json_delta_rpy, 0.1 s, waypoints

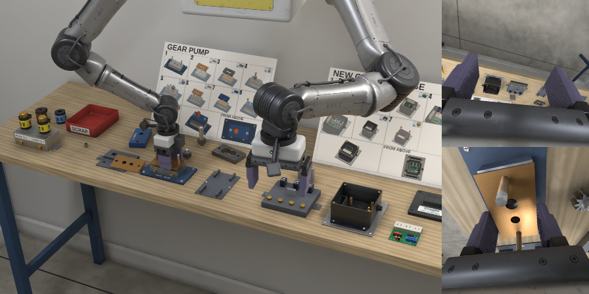R 22 -247 50, 0 0 -100, -99 12 0, 56. L 585 258 414, 0 0 -100, 0 -100 0, 94. Base. Camera 1737 584 1206, -80 -31 -51, -34 94 -4

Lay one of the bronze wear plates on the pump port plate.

{"right": {"position": {"x": 0.0, "y": 0.0, "z": -5.0}, "rotation": {"roll": -0.1, "pitch": 0.0, "yaw": -0.2}, "grip": 0.49}, "base": {"forward": -0.1, "left": -0.1, "turn_left": 0.0}}
